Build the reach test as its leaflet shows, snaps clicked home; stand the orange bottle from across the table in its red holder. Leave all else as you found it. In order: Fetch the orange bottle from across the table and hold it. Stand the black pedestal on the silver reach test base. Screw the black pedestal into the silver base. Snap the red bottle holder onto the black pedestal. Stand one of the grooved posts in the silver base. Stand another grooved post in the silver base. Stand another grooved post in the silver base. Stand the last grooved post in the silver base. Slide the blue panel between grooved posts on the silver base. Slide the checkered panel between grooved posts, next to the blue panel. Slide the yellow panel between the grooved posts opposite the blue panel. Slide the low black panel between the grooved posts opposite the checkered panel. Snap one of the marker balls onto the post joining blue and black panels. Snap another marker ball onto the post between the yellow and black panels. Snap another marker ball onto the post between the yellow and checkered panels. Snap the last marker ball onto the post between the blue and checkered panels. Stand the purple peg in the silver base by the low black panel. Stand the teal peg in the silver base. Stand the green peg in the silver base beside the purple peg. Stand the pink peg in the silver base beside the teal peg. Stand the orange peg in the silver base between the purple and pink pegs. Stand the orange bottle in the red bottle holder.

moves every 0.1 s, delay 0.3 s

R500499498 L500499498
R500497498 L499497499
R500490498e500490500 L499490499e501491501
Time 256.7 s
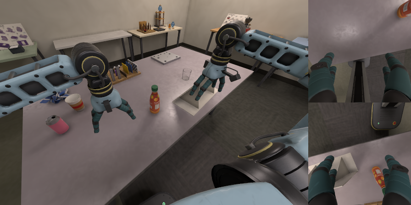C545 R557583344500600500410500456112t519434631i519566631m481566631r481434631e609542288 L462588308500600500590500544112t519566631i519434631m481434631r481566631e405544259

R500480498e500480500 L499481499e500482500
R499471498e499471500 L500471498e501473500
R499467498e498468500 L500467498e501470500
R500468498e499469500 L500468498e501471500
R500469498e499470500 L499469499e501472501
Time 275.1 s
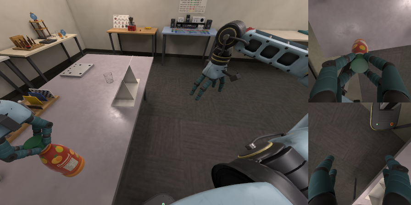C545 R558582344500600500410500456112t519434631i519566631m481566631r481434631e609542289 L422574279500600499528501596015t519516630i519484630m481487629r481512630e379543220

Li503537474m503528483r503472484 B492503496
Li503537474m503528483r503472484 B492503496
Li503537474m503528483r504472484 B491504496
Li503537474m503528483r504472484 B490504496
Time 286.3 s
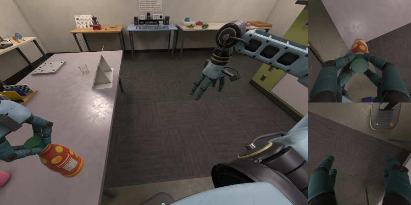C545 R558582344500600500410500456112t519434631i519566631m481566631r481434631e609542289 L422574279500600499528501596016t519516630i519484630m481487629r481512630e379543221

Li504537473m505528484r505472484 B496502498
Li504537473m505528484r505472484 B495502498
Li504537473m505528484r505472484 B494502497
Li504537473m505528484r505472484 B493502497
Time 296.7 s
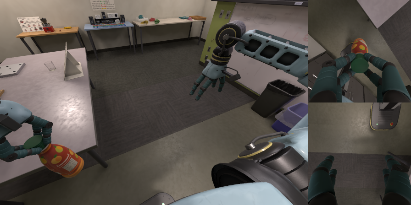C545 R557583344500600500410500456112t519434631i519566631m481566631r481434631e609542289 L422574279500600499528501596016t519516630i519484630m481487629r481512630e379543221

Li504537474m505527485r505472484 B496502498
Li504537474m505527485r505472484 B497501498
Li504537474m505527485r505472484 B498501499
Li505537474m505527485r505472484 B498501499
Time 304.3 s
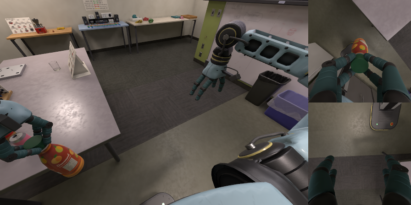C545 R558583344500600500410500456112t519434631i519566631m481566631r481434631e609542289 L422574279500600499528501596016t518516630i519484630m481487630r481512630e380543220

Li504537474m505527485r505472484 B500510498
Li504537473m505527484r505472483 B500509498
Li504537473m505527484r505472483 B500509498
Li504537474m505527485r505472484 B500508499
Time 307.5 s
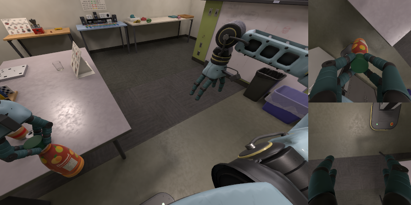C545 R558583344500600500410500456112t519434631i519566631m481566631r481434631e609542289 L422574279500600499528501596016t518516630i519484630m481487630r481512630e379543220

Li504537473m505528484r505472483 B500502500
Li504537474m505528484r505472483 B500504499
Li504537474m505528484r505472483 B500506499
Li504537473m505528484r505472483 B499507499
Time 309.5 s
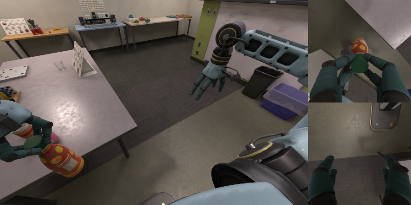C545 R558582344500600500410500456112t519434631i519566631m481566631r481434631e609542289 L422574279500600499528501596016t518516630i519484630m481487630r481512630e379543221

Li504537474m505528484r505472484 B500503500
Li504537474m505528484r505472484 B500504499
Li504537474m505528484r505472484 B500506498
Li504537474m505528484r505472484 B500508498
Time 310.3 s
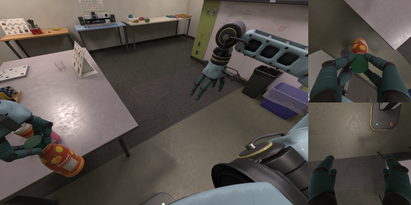C545 R557583344500600500410500456112t519434631i519566631m481566631r481434631e609542288 L422574279500600499528501596016t518516630i519484630m481487630r481512630e379543220

Li504537474m505528484r505472484 B500510498
Li504537474m505528484r505472484 B499511498
Lt498475488i504537474m505528484r505472484 B499510498
Li504537474m505528484r505472484 B500509498
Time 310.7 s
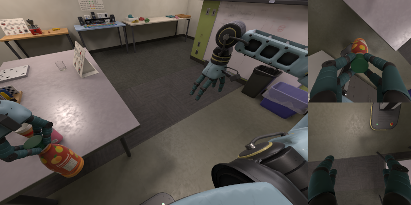C545 R558583344500600500410500456112t519434631i519566631m481566631r481434631e609542289 L422574279500600499528501596016t518516630i519484630m481487630r481512630e380543220

Li504537474m505528484r505472484 B500508498
Li504537474m505528484r505472483 B500508499
Li504537474m505528484r505472483 B500506499
Li504537474m505528484r505472483 B500504499
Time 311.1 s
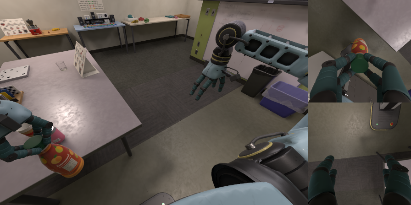C545 R558582344500600500410500456112t519434631i519566631m481566631r481434631e609542289 L422574279500600499528501596016t518516630i519484630m481487630r481512630e379543220

Li504537474m505528484r505472483 B500503499
Li504537474m505528484r505472483
Li504537474m505528484r505472483
Li504537474m505528484r505472483 B500501500
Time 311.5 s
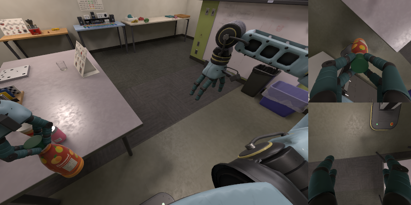C545 R558582344500600500410500456112t519434631i519566631m481566631r481434631e609542289 L422574279500600499528501596016t518516630i519484630m481487630r481512630e380543220

Li504537474m505528484r505472483 B500503500
Li504537474m505528484r505472483 B500504499
Li504537474m505528484r505472483 B500505499
Li504537474m505528484r505472483 B500506499
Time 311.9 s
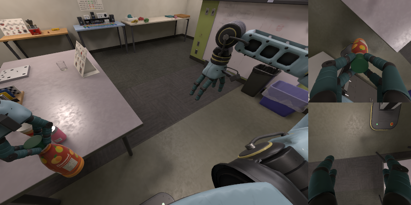C545 R557583344500600500410500456112t519434631i519566631m481566631r481434631e609542288 L422574279500600499528501596016t518516630i519484630m481487630r481512630e379543220

Li504537474m505528484r505472483 B500507499
Li504537474m505528484r505472483 B499507498
Li504537474m505528484r505472483 B499508498
Li504537474m505528484r505472483 B500509498
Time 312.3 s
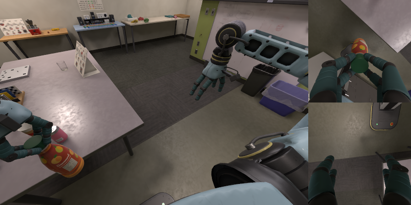C545 R558583344500600500410500456112t519434631i519566631m481566631r481434631e609542289 L422574279500600499528501596016t518516630i519484630m481487630r481512630e380543220

Li504537474m505528484r505472483 B500510498
Li504537474m505528484r505472483 B500510498
Li504537474m505528484r505472483 B500510498
Li504537474m505528484r505472483 B500511498
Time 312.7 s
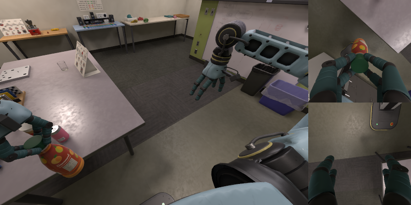C545 R557583344500600500410500456112t519434631i519566631m481566631r481434631e609542289 L422574279500600499528501596016t518516630i519484630m481487630r481512630e379543220

Li504537474m505528484r505472483 B500511498
Li504537474m505528484r505472483 B500511497
Li504537474m505528484r505472483 B500511497
Li504537474m504528484r504472483 B499511498
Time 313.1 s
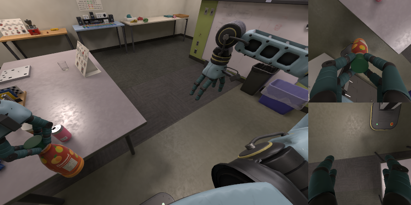C545 R557583344500600500410500456112t519434631i519566631m481566631r481434631e609542289 L422574279500600499528501596016t518516630i519484630m481487630r481512630e380543220

Li504537474m504528484r504472483 B499511498
Li504537474m504528484r504472483 B500510498
Li504537474m504528484r504472483 B500510498
Li504537474m504528484r504472483 B500509498
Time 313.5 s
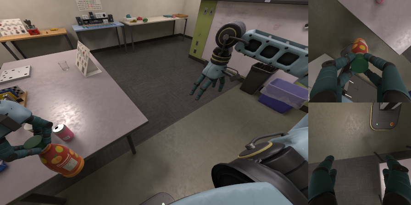C545 R558583344500600500410500456112t519434631i519566631m481566631r481434631e609542288 L422574279500600499528501596016t518516630i519484630m481487630r481512630e379543220

Li504537474m504528484r504472483 B500509498
Li504537474m504528484r504472483 B500508498
Li504537474m504528484r504472483 B500507499
Li504537474m504528484r504472483 B500505499
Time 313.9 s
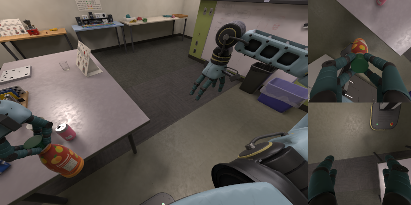C545 R558583344500600500410500456112t519434631i519566631m481566631r481434631e609542289 L422574279500600499528501596016t518516630i519484630m481487630r481512630e380543220

Li504537474m504528484r504472483 B500504499
Li504537474m504528484r504472483 B500504499
Li504537474m504528484r504472483
Li504537474m504528484r504472484 B500502500
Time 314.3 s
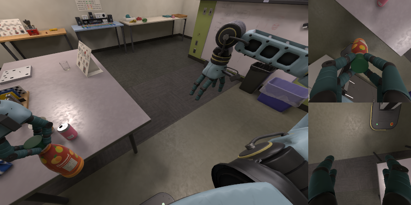C545 R558582344500600500410500456112t519434631i519566631m481566631r481434631e609542289 L422574279500600499528501596016t518516630i519484630m481487630r481512630e379543220

Li504537474m504528484r504472484
Li504537474m504528484r504472483
Li504537474m504528484r504472483 B500501499
Li504537474m504528483r504472483 B500503499
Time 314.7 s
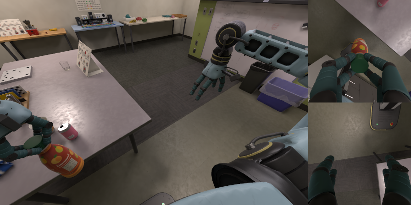C545 R558583344500600500410500456112t519434631i519566631m481566631r481434631e609542289 L422574279500600499528501596016t518516630i519484630m481487630r481512630e379543220

Li504537474m504528483r504472483 B500504499
Li504537474m504528484r504472484 B499505499
Li504537474m504528484r504472483 B499506499
Li504537474m504528484r504472483 B500507499
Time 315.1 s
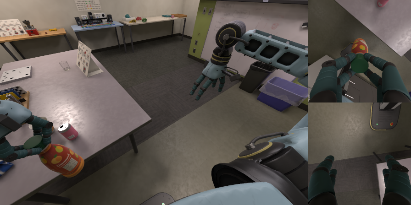C545 R557583344500600500410500456112t519434631i519566631m481566631r481434631e609542288 L422574279500600499528501596016t518516630i519484630m481487630r481512630e379543220

Li504537474m504528484r504472483 B500508499
Li504537474m504528484r504472484 B500509498
Li504537474m504528484r504472484 B500509498
Li504537474m504528484r504472483 B500510498
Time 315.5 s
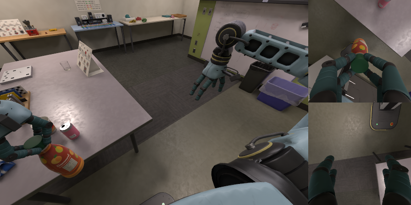C545 R557582344500600500410500456112t519434631i519566631m481566631r481434631e609542289 L422574279500600499528501596016t518516630i519484630m481487630r481512630e379543221

Li504537474m504528484r504472483 B500510498
Li504537474m504528484r504472483 B500511497
Li504537474m504528484r504472484 B500511498
Li504537474m504528484r504472484 B499511498
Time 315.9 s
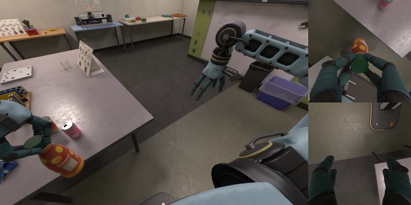C545 R558583344500600500410500456112t519434631i519566631m481566631r481434631e609542289 L422574279500600499528501596016t518516630i519484630m481487630r481512630e380543220

Li504537474m504528484r504472484 B499511498
Li504537474m504528484r504472483 B500511497
Li504537474m504528484r504472483 B500511498
Li504537474m504528484r504472484 B500510498
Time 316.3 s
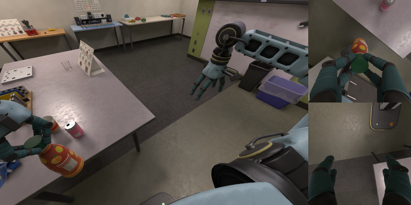C545 R558583344500600500410500456112t519434631i519566631m481566631r481434631e609542289 L422574279500600499528501596016t518516630i519484630m481487630r481512630e380543220

Li504537474m504528484r504472484 B500510498
Li504537474m504528483r504472483 B500510498
Li504537474m504528484r504472483 B500509498
Li504537474m504528484r504472483 B500508498
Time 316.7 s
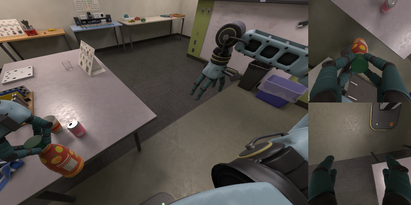C545 R558583344500600500410500456112t519434631i519566631m481566631r481434631e609542289 L422574279500600499528501596016t518516630i519484630m481487630r481512630e380543220

Li504537474m504528484r504472484 B500507498
Li504537474m504528484r504472484 B499507499
Li504537474m504528483r504472483 B500506499
Li504537474m504528483r504472483 B500505499
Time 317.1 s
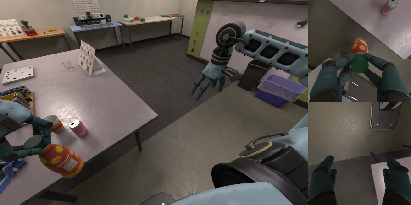C545 R558582344500600500410500456112t519434631i519566631m481566631r481434631e609542289 L422574279500600499528501596016t518516630i519484630m481487630r481512630e379543220

Li504537474m504528484r504472483 B500504499
Li504537474m504528484r504472483
Li504537474m504528484r504472483 B500501500
Li504537474m504528484r504472484
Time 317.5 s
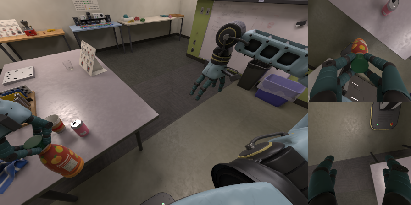C545 R558582344500600500410500456112t519434631i519566631m481566631r481434631e609542289 L422574279500600499528501596016t518516630i519484630m481487630r481512630e380543220

Li504537474m504528484r504472484
Li504537474m504528484r504472483 B500501500
Li504537474m504528484r504472483
Li504537474m504528484r504472483 B500501499
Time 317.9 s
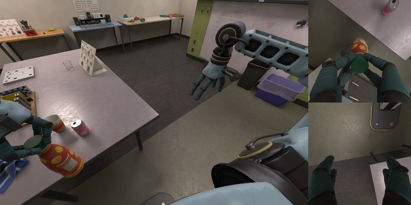C545 R558583344500600500410500456112t519434631i519566631m481566631r481434631e609542289 L422574279500600499528501596016t518516630i519484630m481487630r481512630e379543220

Li504537474m504528484r504472484 B500502499
Li504537474m504528484r504472483
Li504537474m504528484r504472483 B500502500
Li504537474m504528484r504472483 B500503500
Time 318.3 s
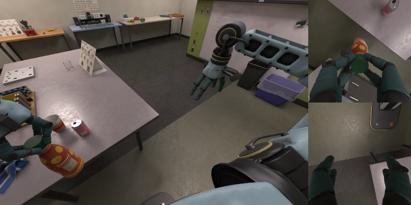C545 R558583344500600500410500456112t519434631i519566631m481566631r481434631e609542289 L422574279500600499528501596016t518516630i519484630m481487630r481512630e379543220

Li504537474m504528484r504472483 B500503499
Lt499475487i504537474m504528483r504472483 B500503499
Li504537474m504528483r504472483 B500504499
Li504537474m504528484r504472483 B500504499
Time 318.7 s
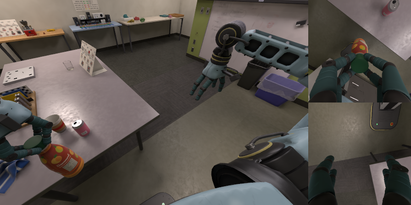C545 R558583344500600500410500456112t519434631i519566631m481566631r481434631e609542289 L422574279500600499528501596016t518516630i519484630m481487630r481512630e379543220

Lt498475487i504537474m504528484r504472483 B500504499
Li504537474m504528484r504472483 B500504499
Li504537474m504528484r504472483 B500505499
Li504537474m504528484r504472483 B500505499
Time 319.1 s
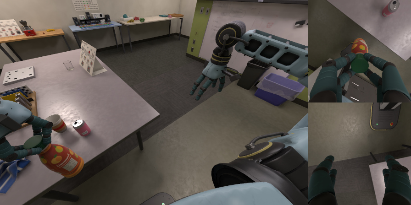C545 R558583344500600500410500456112t519434631i519566631m481566631r481434631e609542289 L422574279500600499528501596016t519516630i519484630m481488630r481512630e379543220

Li504537474m504528484r504472483 B499506499
Li504537474m504528484r504472483 B499506499
Li504537474m504528484r504472483 B500506499
Li504537474m504528484r504472483 B500506499
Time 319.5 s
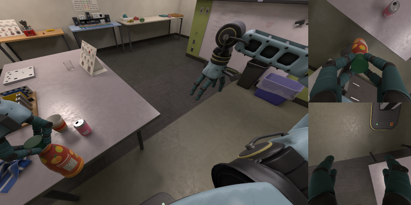C545 R558583344500600500410500456112t519434631i519566631m481566631r481434631e609542288 L422574279500600499528501596016t519516630i519484630m481488630r481512630e379543220

Li504537474m504528484r504472483 B500507499
Li504537474m504528484r504472483 B500508498
Li504537474m504528484r504472483 B500508498
Li504537474m504528484r504472483 B500508498
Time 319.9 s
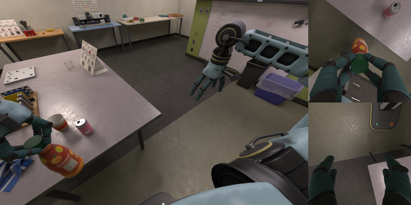C545 R558583344500600500410500456112t519434631i519566631m481566631r481434631e609542289 L422574279500600499528501596016t519516630i519484630m481488630r481512630e380543220

Li504537474m504528484r504472483 B500508499
Li504537474m504528484r504472483 B500508499
Li504537474m504528484r504472483 B500508498
Li504537474m504528484r504472483 B500509498
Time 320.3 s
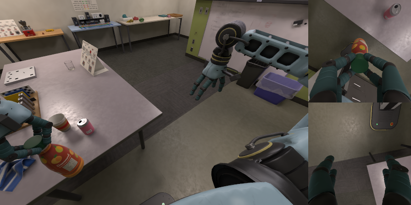C545 R558582344500600500410500456112t519434631i519566631m481566631r481434631e609542289 L422574279500600499528501596016t519516630i519484630m481488630r481512630e380543220

Li504537474m504528484r504472483 B499509498
Li504537474m504528484r504472483 B499510498
Li504537474m504528484r504472483 B500510498
Li504537474m504528484r504472483 B500510498
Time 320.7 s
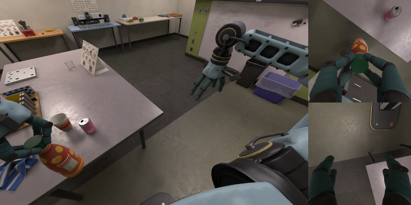C545 R557583344500600500410500456112t519434631i519566631m481566631r481434631e609542289 L422574279500600499528501596016t519516630i519484630m481488630r481512630e380543220

Li504537474m504528484r504472483 B500510498
Li504537474m504528484r504472483 B500511498
Li504537474m504528484r504472483 B500511498
Li504537474m504528484r504472483 B500511497
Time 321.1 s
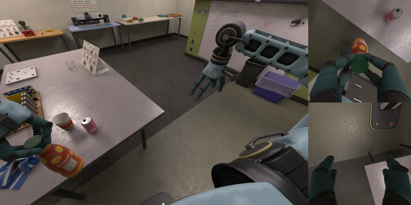C545 R558583344500600500410500456112t519434631i519566631m481566631r481434631e609542289 L422574279500600499528501596016t519516630i519484630m481488630r481512630e379543220

Li504537474m504528484r504472483 B500511497
Li504537474m504528484r504472483 B499512497
Li504537474m504528484r504472483 B499512498
Li504537474m504528484r504472483 B500513498
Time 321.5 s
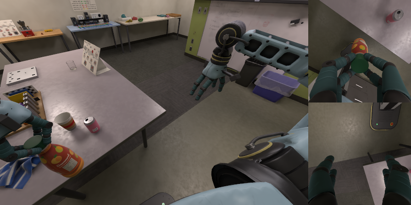C545 R558583344500600500410500456112t519434631i519566631m481566631r481434631e609542289 L422574279500600499528501596016t519516630i519484630m481488630r481512630e380543220

Li504537474m504528484r504472483 B500513498
Li504537474m504528484r504472483 B500513497
Li504537474m504528484r504472483 B500513497
Li504537474m504528484r504472483 B500513497
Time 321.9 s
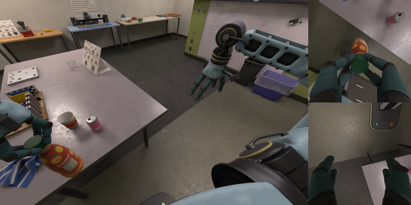C545 R557583344500600500410500456112t519434631i519566631m481566631r481434631e609542289 L422574279500600499528501596016t519516630i519484630m481488630r481512630e379543220

Li504537474m504528484r504472483 B499513497
Li504537474m504528484r504472483 B499514497
Li504537474m504528484r504472483 B500514497
Li504537474m504528484r504472483 B500514497
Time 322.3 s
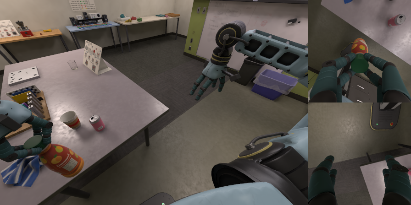C545 R558583344500600500410500456112t519434631i519566631m481566631r481434631e609542288 L422574279500600499528501596016t519516630i519484630m481488630r481512630e379543220

Li504537474m504528484r504472483 B500514497
Li504537474m504528484r504472483 B500515497
Li504537474m504528484r504472483 B500515497
Li504537474m504528484r504472483 B499515497
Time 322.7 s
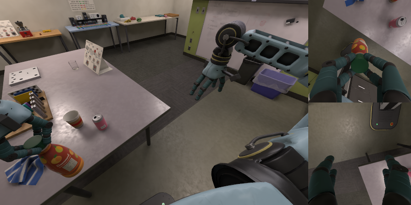C545 R558583344500600500410500456112t519434631i519566631m481566631r481434631e610542289 L422574279500600499528501596016t519516630i519484630m481488630r481512630e380543221

Li504537474m504528484r504472483 B499515497
Li504537474m504528484r504472483 B500515497
Li504537474m504528484r504472483 B500516497
Li504537474m504528484r504472483 B500516497
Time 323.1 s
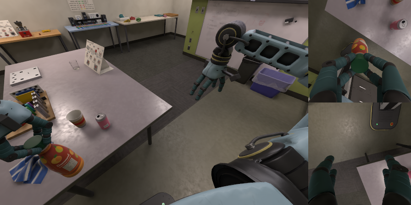C545 R558583344500600500410500456112t519434631i519566631m481566631r481434631e610542289 L422574279500600499528501596016t519516630i519484630m481488630r481512630e380543220

Li504537474m504528484r504472483 B500516496
Li504537474m504528484r504472483 B500516496
Li504537474m504528484r504472483 B499517497
Li504537474m504528484r504472483 B499517497
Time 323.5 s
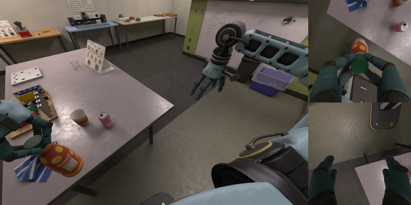C545 R558583344500600500410500456112t519434631i519566631m481566631r481434631e610542289 L422574279500600499528501596016t519516630i519484630m481488630r481512630e380543220

Li504537474m504528484r504472483 B500516497
Li504537474m504528484r504472483 B500516496
Li504537474m504528484r504472483 B500517496
Li504537474m504528484r504472483 B500518496
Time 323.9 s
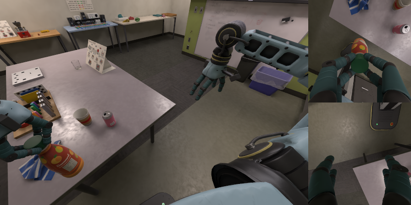C545 R558583344500600500410500456112t519434631i519566631m481566631r481434631e610542289 L422574279500600499528501596016t519516630i519484630m481488630r481512630e380543221

Li504537474m504528484r504472483 B500517497
Li504537474m504528484r504472483 B499517497
Li504537474m504528484r504472483 B499517496
Li504537474m504528484r504472483 B500518496
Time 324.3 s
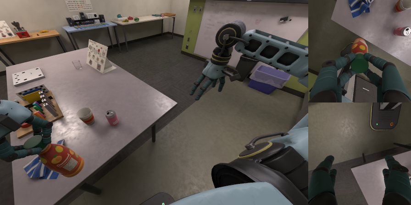C545 R557583344500600500410500456112t519434631i519566631m481566631r481434631e609542289 L422574279500600499528501596016t519516630i519484630m481488630r481512630e380543220

Li504537474m504528484r504472483 B500518496
Li504537474m504528484r504472483 B500518497
Li504537474m504528484r504472483 B499518496
Li504537474m504528484r504472483 B499518496
